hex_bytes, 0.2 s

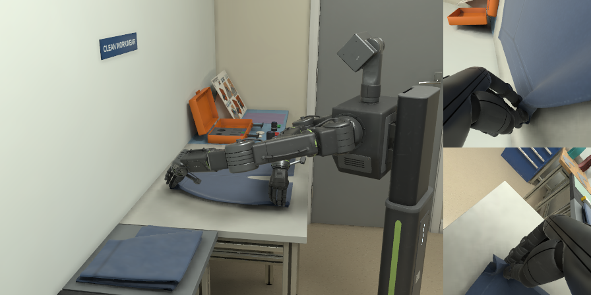R 196 677 1467, -1 100 -1, -19 -1 -98, 0, tips 12 31 105, 18 41 105, 4 41 105, -11 38 103, -23 40 92. L -203 686 1662, -52 83 20, -18 12 -98, 0, tips 15 -40 103, 18 -49 105, 3 -38 105, -11 -38 103, -24 -40 92. Base. Camera 706, -1 31 95, 100 2 0

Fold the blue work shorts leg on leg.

8037DE7327C17D4803FFF8008008008008008008008008008008008008008008007D37E67AE7F47FD809FFF800800800800800800800800800800800800800800800800800800
